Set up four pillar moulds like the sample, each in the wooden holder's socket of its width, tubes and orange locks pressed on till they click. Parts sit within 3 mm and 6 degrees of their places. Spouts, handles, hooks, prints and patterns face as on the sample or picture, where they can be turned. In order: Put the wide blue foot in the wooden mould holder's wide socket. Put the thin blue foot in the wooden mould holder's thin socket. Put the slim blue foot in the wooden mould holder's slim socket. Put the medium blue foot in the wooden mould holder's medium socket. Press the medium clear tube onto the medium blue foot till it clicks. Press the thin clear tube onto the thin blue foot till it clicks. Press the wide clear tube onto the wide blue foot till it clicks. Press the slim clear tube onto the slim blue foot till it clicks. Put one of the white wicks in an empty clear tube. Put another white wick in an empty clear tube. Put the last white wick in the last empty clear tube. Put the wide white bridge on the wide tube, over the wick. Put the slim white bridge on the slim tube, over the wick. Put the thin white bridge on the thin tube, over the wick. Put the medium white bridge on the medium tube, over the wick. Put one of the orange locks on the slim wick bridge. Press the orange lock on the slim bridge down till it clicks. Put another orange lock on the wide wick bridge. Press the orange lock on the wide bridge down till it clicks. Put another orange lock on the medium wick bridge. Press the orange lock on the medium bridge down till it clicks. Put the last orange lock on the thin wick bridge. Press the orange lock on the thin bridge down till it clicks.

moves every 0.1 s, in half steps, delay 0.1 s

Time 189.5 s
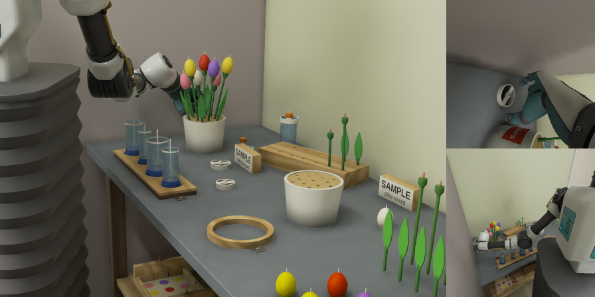C516 R482620715549587489522500598047t522502624i521591625m506537568r490534564l480535558e435567620

R498522500
R498510500
hold
hold
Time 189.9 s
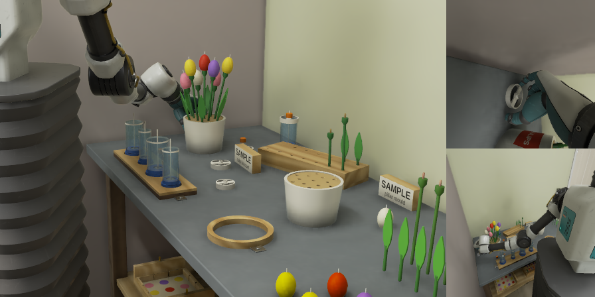C516 R482626716549587489522500598047t522502624i521591625m506537568r490534564l480535558e436566622

hold
R496498498
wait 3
Rt503501500i501493500
Rt504512500
Ri500493500
